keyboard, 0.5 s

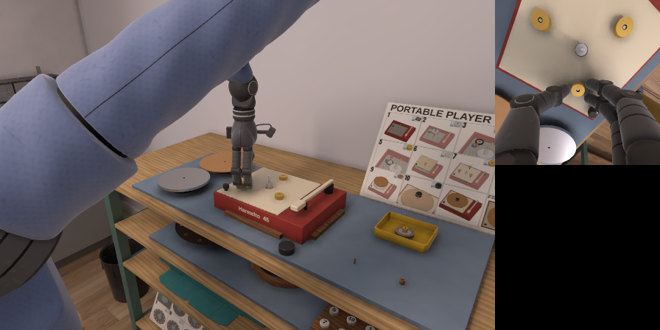R -19 417 896, -1 100 0, -18 -1 -98, 26, tips 0 -25 177, 15 23 178, -15 23 178. Base. Camera 506, -1 39 92, 100 3 0

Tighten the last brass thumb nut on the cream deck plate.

> a2 q53
